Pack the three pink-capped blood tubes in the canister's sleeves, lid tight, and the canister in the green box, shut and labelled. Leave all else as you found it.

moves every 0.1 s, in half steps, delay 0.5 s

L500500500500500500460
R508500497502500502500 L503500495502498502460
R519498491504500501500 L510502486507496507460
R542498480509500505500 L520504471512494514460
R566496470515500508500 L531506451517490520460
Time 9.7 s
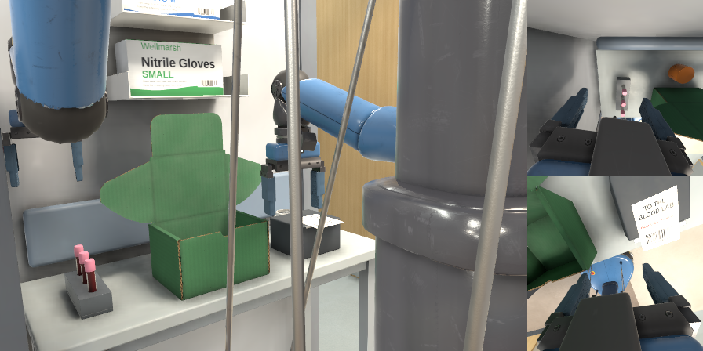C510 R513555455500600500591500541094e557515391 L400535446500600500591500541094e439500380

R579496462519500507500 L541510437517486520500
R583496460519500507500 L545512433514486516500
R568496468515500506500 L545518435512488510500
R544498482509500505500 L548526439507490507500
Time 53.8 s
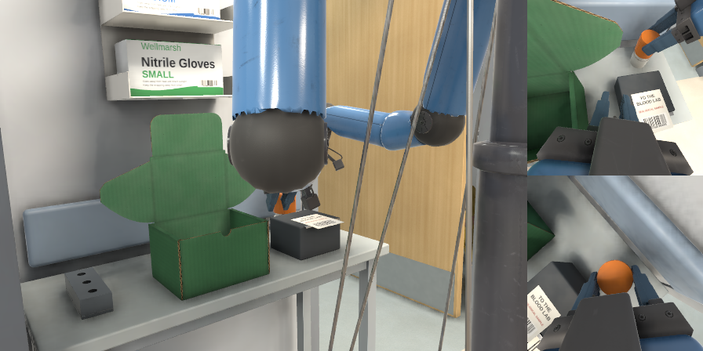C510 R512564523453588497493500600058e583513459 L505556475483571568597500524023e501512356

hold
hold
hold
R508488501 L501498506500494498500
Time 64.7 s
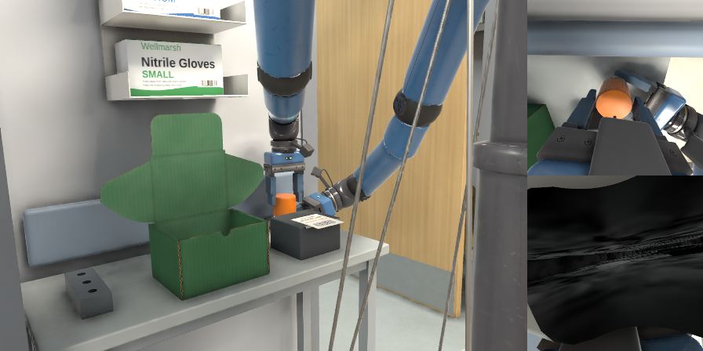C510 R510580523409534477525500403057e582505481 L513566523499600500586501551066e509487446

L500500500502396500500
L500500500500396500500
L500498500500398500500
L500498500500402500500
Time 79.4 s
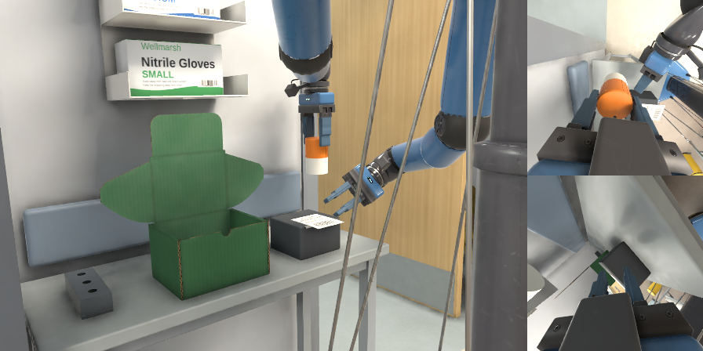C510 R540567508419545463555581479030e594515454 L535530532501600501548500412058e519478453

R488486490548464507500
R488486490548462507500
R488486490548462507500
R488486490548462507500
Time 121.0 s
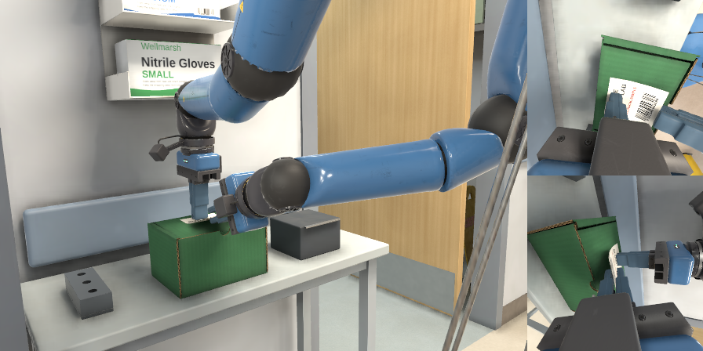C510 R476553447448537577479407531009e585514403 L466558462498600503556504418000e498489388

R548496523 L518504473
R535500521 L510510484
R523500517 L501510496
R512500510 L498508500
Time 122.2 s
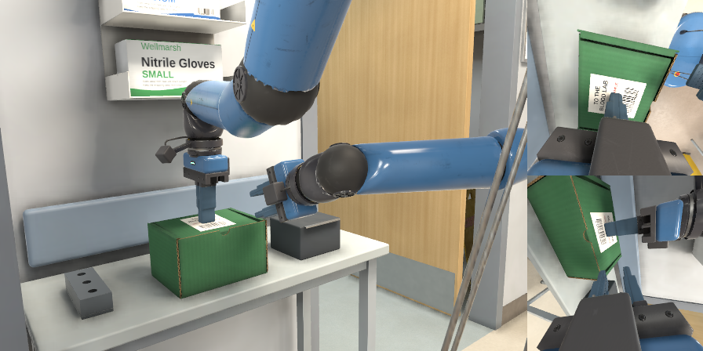C510 R496549449448537576479407531030e605515403 L470559455498600503557504418000e502497380

hold
L500498500
L502490498
L510486486
L519488475
L520498471
L517506475
L510508484
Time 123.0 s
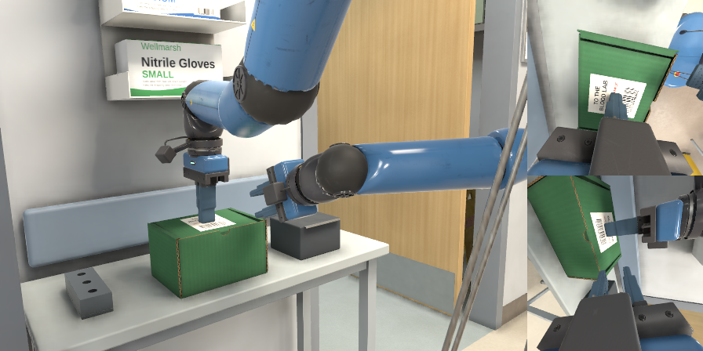C510 R496549449448537577479407531030e605516403 L470558455498600503557503418000e502497380

L503510495
L500510502
L500508502
L500504500
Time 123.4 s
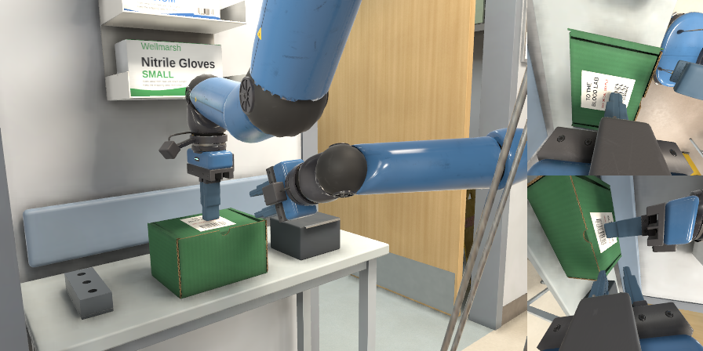C510 R495549449448537576479407531030e605516403 L473557451498600503556504418000e505500376

L500506500
hold
hold
hold
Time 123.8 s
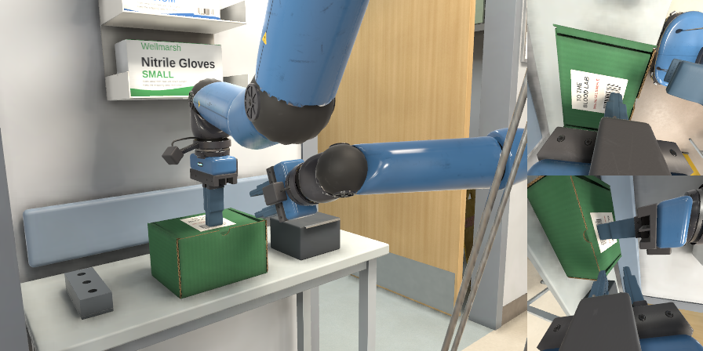C510 R496549449448537576479407531030e605516403 L474558449498600503557503418000e506502374

hold
hold
R510494497 L500494500
R523488493500500500520 L500480498
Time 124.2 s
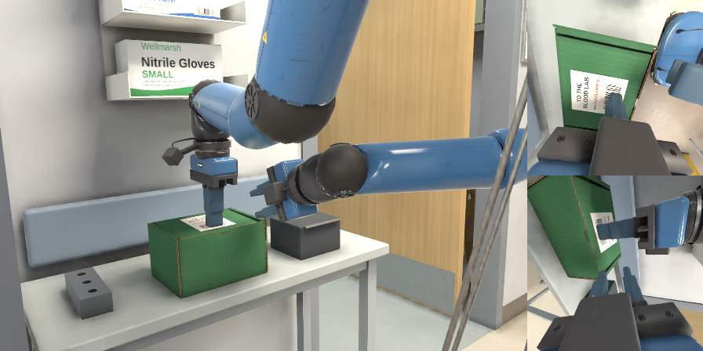C510 R496549449448537577479407531030e605515403 L474559449498600503557504418000e505502374

R542480484 L495460497502498500500
R555474478 L489444492502498502540
R548476481 L480436485502500502540
R531484488 L473436482504500501540
R513492494 L478450485502500502540
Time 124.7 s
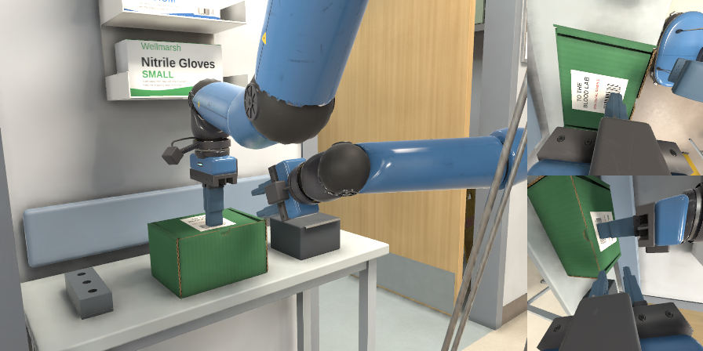C510 R497548449448538576479407531030e606515403 L474558449498600503557503418000e506502374

L484470490500500500540
L491488495500500500540
L498498500500500500527
hold
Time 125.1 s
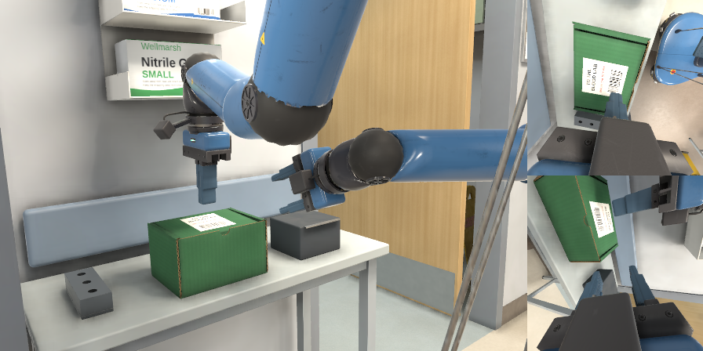C510 R507543444447537576479407531050e617514403 L471545447497600505557506418000e505502373

L502498500
hold
R500500500
hold
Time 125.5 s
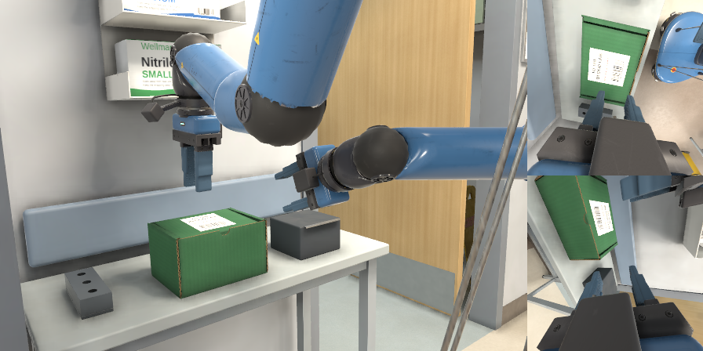C510 R508543444448537576479407531050e618514403 L468540445497600506557507418045e503502372

hold
hold
hold
hold
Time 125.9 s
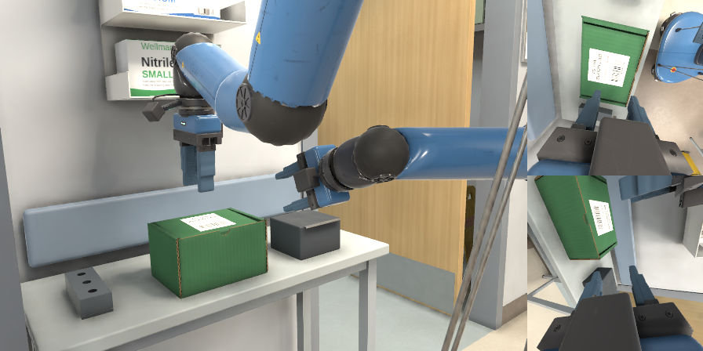C510 R508543444448537577479407531050e618514403 L468540445497600506557507418050e503502372

hold
hold
hold
hold
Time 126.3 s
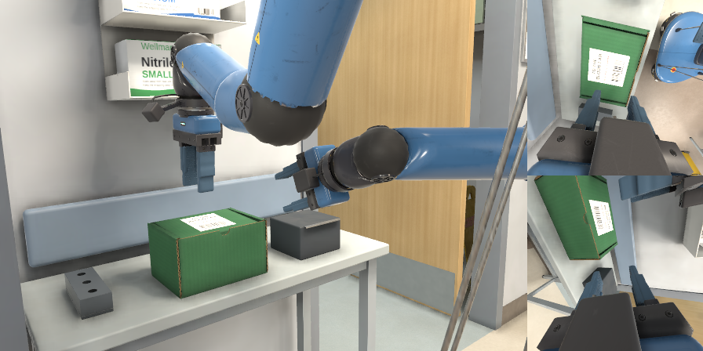C510 R508543444448537577479407531050e618514403 L468540445497600506557507418050e503502372

hold
hold
hold
hold
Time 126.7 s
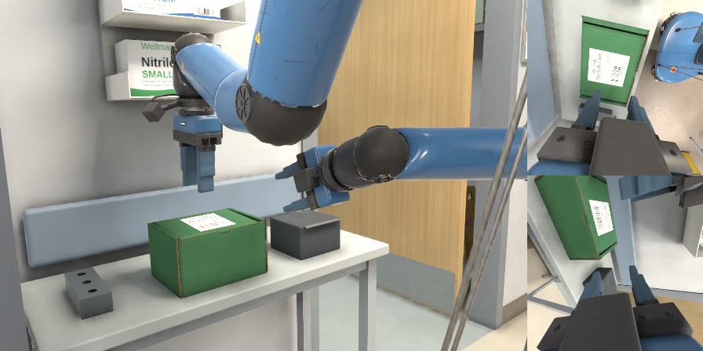C510 R508543444448537577479407531050e618514403 L468540445497600506557507418050e503502372

done
